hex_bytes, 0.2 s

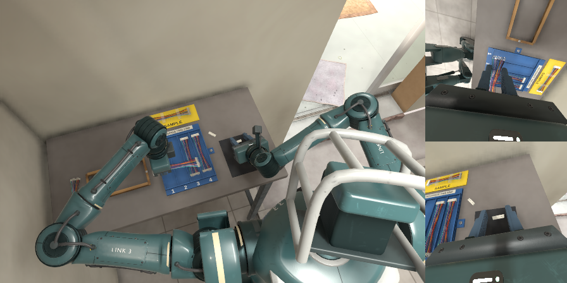R 100 975 520, -32 59 74, 92 1 39, 40. L -143 853 358, 0 100 -1, -30 1 95, 21. Base. Camera 1812, 1 89 46, 100 -1 0

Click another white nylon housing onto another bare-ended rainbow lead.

78B808855800800800A41800800800800800800FED800800800
